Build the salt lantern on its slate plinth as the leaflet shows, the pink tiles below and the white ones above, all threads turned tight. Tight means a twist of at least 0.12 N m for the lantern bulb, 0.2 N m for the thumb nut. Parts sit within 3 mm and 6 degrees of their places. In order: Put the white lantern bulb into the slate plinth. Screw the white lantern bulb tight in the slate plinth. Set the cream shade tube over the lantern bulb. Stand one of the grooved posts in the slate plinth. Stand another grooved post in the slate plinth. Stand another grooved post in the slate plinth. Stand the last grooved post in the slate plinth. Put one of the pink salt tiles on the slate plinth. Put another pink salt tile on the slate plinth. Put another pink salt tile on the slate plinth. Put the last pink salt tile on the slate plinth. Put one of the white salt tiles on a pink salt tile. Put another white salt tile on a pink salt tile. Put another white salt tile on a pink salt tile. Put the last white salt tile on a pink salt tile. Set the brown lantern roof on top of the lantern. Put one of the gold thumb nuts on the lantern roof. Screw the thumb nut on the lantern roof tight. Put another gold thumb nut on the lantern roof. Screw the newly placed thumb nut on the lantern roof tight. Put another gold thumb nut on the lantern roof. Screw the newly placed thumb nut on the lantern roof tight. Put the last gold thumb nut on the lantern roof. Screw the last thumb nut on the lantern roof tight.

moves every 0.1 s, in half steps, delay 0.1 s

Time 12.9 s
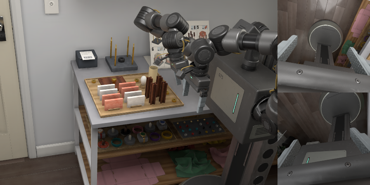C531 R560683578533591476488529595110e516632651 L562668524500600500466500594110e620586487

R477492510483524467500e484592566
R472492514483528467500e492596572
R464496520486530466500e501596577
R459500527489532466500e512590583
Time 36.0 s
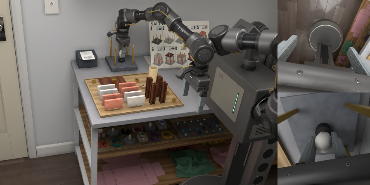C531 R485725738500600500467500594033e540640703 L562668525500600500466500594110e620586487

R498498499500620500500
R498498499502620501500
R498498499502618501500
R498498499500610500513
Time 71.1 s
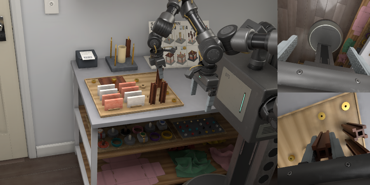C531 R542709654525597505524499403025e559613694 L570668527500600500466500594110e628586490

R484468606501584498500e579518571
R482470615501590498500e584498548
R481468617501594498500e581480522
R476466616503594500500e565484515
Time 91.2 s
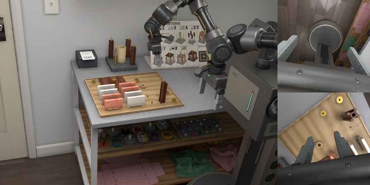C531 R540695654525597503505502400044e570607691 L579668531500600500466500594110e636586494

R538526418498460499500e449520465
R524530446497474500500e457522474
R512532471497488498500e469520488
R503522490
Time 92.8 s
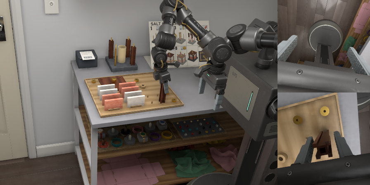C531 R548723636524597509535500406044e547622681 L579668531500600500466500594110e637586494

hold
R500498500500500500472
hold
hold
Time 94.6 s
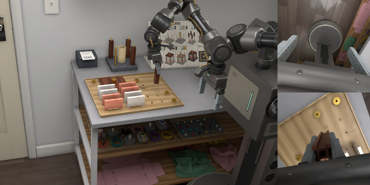C531 R538703654526596499503499400025e562617696 L579668531500600500466500594110e636586494

R439462602502552501500e532474502
R438464603504552501500e515484497
R436464605504554501500e502482481
R435464604503554500500e489486471
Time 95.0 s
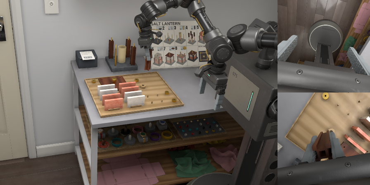C531 R525695676524596490465499407025e569612698 L579668531500600500466500594110e637586494

R436464602502552501500e471496465
R435464604502552501500e454504455
R435466607503554500500e436518445
R434466605503554500500e420540446
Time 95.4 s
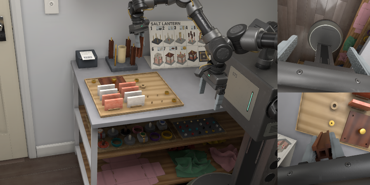C531 R512687698519596481431499428025e564611690 L579668531500600500466500594110e637586494

R433466603503552500500
R438466596504548501500
R449472582503540502500e461578528
R466484560502530501500e483560538
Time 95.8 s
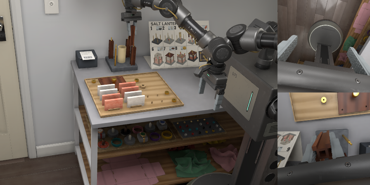C531 R498680718511597477410500457025e547624683 L579668531500600500466500594110e637586494

R482494537500518500500e492540529
R491500515
hold
hold
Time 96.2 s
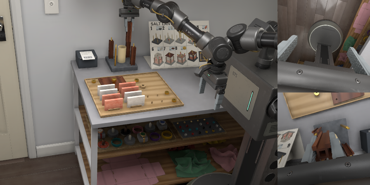C531 R495679725508597475405500467025e545633689 L579668531500600500466500594110e636586494

hold
hold
hold
B505500500
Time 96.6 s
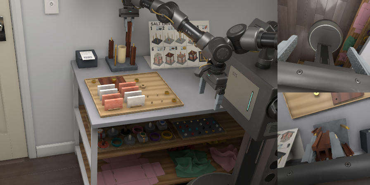C531 R495679725508597475405500467025e545634689 L579668531500600500466500594110e636586494

B517500500
R497500498 B531500501
B539500501
B538500501
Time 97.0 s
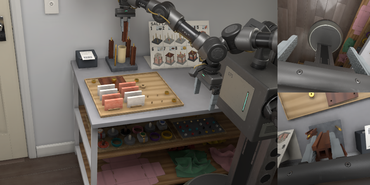C531 R486678722508597475406499467025e538634687 L571668528500600500466500594110e630586491

B525500501
hold
hold
hold
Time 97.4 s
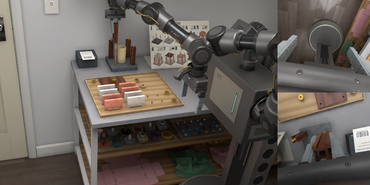C531 R476679718509597476406501467025e527634682 L562669524501600500466500594110e620586487

hold
hold
hold
hold
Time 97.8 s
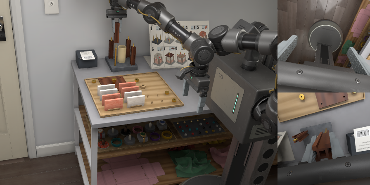C531 R477679718509597475406500467025e527634683 L562669524500600500466500594110e620586487

hold
hold
hold
R497512498
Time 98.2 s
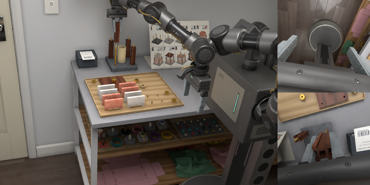C531 R477679719508597475406500467025e527634683 L563668524500600500466500594110e620586487

R498522499
R500522500e505494504
R500516500e508490503
R500508500e504494501
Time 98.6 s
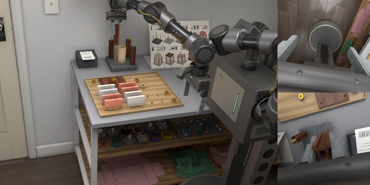C531 R477683718509596475406500467025e528633683 L563668525500600500466500594110e620586487

Re502498501
hold
hold
R500518500e505496504
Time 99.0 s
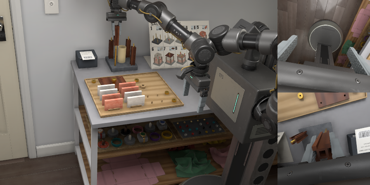C531 R477683718508597475406500467025e528633683 L563668524500600500466500594110e620586487

R500538500e508496509
R500562500e509502515
R498578499e505512516
R498592499
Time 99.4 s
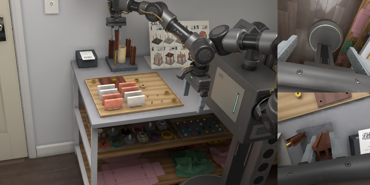C531 R477693718509597476406500467025e529633685 L563668524500600500466500594110e620586487

R500592500
R500584500
R500570500
R498550499
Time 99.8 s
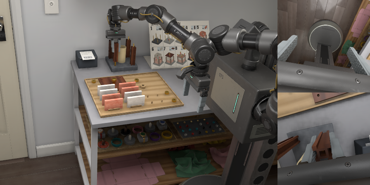C531 R477712718509596475406500467025e530638690 L563668525500600500466500594110e620586487

R498532499
R498516499
R498506499500502500511
R498502499
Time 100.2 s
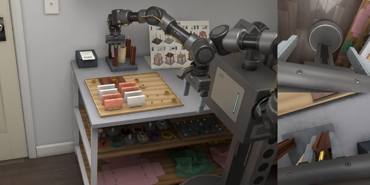C531 R477718718508597475406500467025e530642692 L563668524500600500466500594110e620586487

R498504499500500500500
R500502500
hold
hold
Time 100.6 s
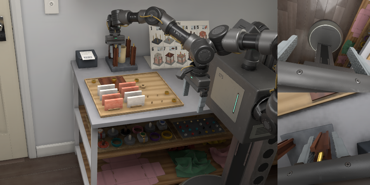C531 R477719718508597475405500467036e530642692 L562668524500600500466500594110e620586487

hold
hold
hold
R500486500
R500470500
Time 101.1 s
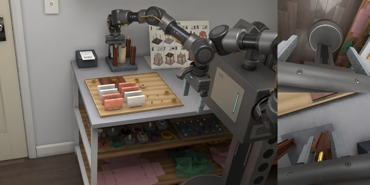C531 R477718718508597475405500468036e530642692 L563668524500600500466500594110e620586487

R501458498
R501452498
R500440500
R500432500
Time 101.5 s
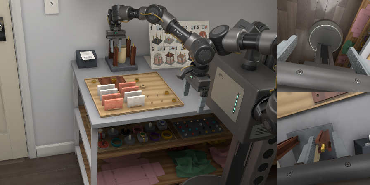C531 R477709718508597475405500468036e530638690 L563668524500600500466500594110e620586487

R502428494501502498500
R503430490501506498500
R504434485500510500500e503472480
R506442479500512500500
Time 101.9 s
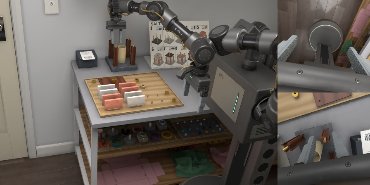C531 R477694717508597476404500471036e531632686 L563668524500600500466500594110e620586487

R508460471500520500500
R511474460498526499500
R515492451498532499500
R518504443500538500500
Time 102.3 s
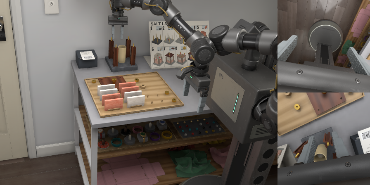C531 R479686710503597474401500487036e534624684 L563668524500600500466500594110e620586487

R521516438500542497500
R523522434500542497494e573496572
R520528435500544500500e573504572
R518528431500544500500e560520567
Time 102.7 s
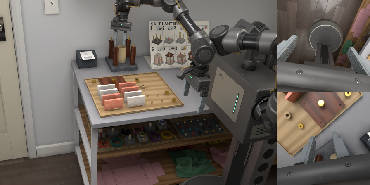C531 R483690697496597475402501517036e547620695 L563668525500600500466500594110e620586487

R518530431500546500500e540534559
R517532432500546500500e529542550
R519532433499546502500e519540537
R520532435497546500500
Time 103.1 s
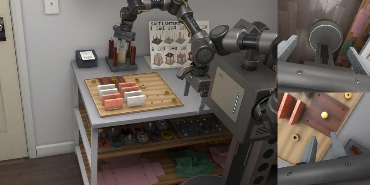C531 R487697682487597478413500549030e557626708 L563668524500600500466500594110e620586487

R521532433498546499500
R520532435498544499500
R520534435498544499500
R521532438498544499500
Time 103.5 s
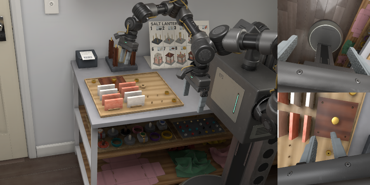C531 R491704668481597483434500575030e558632711 L563668524500600500466500594110e620586488

R517530445500538500500
R516528449500534500500
R512528461498526499500
R508526473497518500500
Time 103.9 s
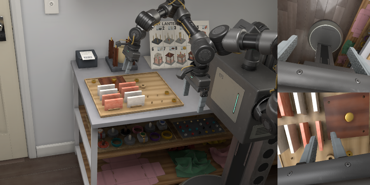C531 R494710656477597490457499590030e553630707 L563668524500600500466500594110e620586488

R507526485499512502500
R505524491500508500500
hold
R501504498
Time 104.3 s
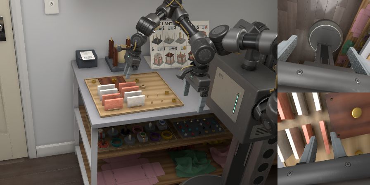C531 R496716653476597491465500594030e549630705 L563668525500600500466500594110e620586488

R500500500
hold
R500502500
R500514500
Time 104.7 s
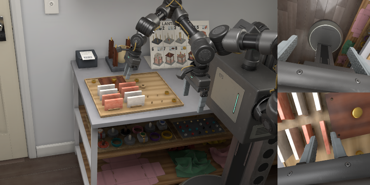C531 R495716653476597491465500594030e549630705 L563668525500600500466500594110e620586488

R500530500
R500548500
R502556501
R502548501
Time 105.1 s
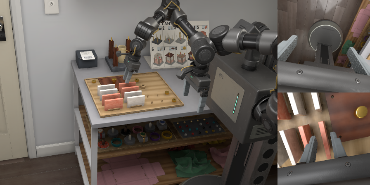C531 R495724653476597491465500594030e547633704 L563668524500600500466500594110e620586487

R500530500
R500514500
hold
R501500498
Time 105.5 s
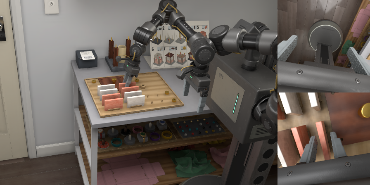C531 R495730653476597491465500594030e545636705 L563668524500600500466500594110e620586487

R501500498500500500470
hold
R500500500
hold
hold
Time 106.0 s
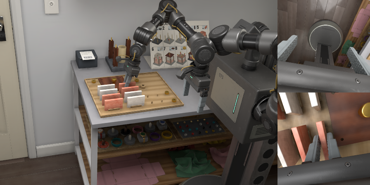C531 R495730653476597491465500594011e545636704 L563668524500600500466500594110e620586487

hold
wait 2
R500476500
R500446500
R500410500
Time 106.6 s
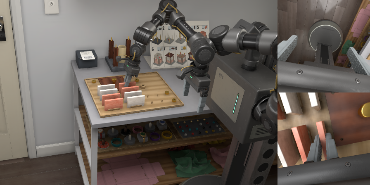C531 R495728653476597491465500594011e545636705 L562668525500600500466500594110e620586488

R500386503
R497376518
R492382539e547466511
R487406573e548480520
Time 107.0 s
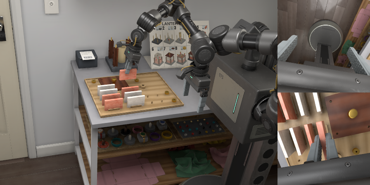C531 R495706654476597491465500594011e553626705 L563668524500600500466500594110e620586488

R480434601e552478518
R477460618500502500500e550476511
R475474627e535488510
R474480632e521498509
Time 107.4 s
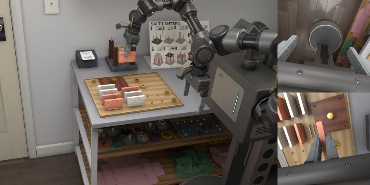C531 R492691674476597490465501594011e564622708 L563668525500600500466500594110e620586487

R474484632
R474486632503502500500
R474486632
R475484630
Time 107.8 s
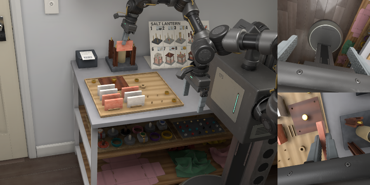C531 R487687701476597490465502594011e566621709 L563668525500600500466500594110e620586487

R475484630502502501500
R474486634502504501500
R474488632
R475488614e407554463
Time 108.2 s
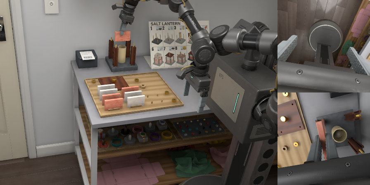C531 R482684729476596489467502594011e555622703 L563668524500600500466500594110e620586487

R478490597e428572485
R489504563e461564505
R497518533e487540510
R500514513e498516506
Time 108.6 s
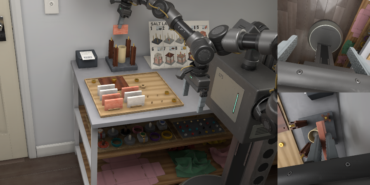C531 R478683749476597490467501594011e539635699 L562668525500600500466500594110e620586487

hold
R500498500
R500500500
hold
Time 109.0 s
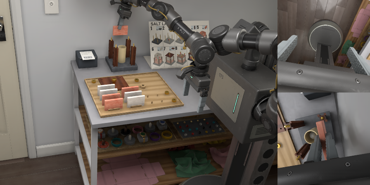C531 R478685750475597491467501594011e539637700 L563668524500600500466500594110e620586487

R502502501
R501512498504500495500
R500524497505500491500
R497530498505500491500
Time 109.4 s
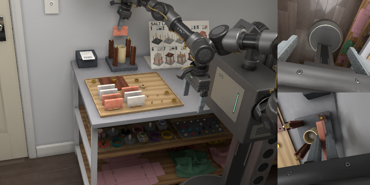C531 R478687751477597492467500594011e538637699 L563668525500600500466500594110e620586487

R497530500503500492500
R500522500
R501512498
R501506498
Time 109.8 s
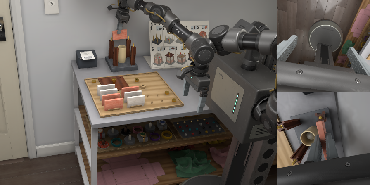C531 R477693751482598494467500594011e536640699 L562668525500600500466500594110e620586487

R500506500
R502508501497500508500
R504506501495500514500
hold
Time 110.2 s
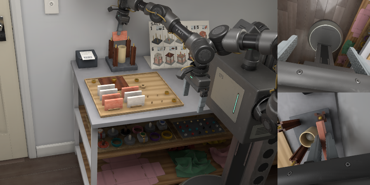C531 R477695751480598493467500594011e538640700 L562668524500600500466500594110e620586487

hold
R501498498500500500500
hold
hold
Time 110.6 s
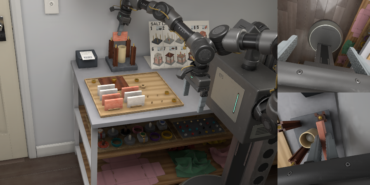C531 R478695751476597492467500594011e541638702 L563668524500600500466500594110e620586487

hold
hold
R498520499
R498544499
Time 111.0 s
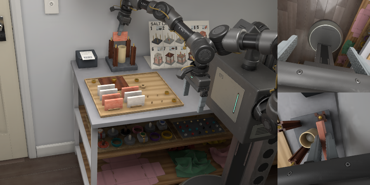C531 R478695751476597491467500594011e541638702 L563668525500600500466500594110e620586487

R502572501
R502590501
R501594498
R501584498
